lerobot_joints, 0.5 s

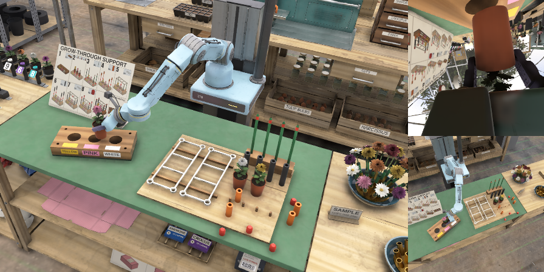R joints -3 60 -22 71 -70 57 -81, 717 -260 138, 12 -86 -50, 99 13 0, 57. Torso joints 518. Base. Camera 1698 563 1064, -73 -28 -63, -40 92 5
{"j1.pos": -2.7, "j2.pos": 60.3, "j3.pos": -22.2, "j4.pos": 70.7, "j5.pos": -70.4, "j6.pos": 56.8, "j7.pos": -81.1, "grip.pos": 79, "t1.pos": 517.7, "forward.pos": 0.0, "left.pos": 0.0, "turn_left.pos": 0.0}

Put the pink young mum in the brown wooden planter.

{"j1.pos": -0.2, "j2.pos": 62.2, "j3.pos": -22.3, "j4.pos": 69.5, "j5.pos": -70.6, "j6.pos": 54.1, "j7.pos": -80.0, "grip.pos": 75, "t1.pos": 517.8, "forward.pos": 0.0, "left.pos": 0.0, "turn_left.pos": 0.0}
